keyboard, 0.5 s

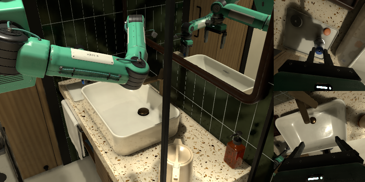R -15 568 1182, 0 100 0, 41 0 -91, 110. L -366 829 1484, 0 100 1, 64 1 -77, 29. Base. Camera 1746, -1 52 85, 100 3 0

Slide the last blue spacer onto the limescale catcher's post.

L> a1 f3 x3
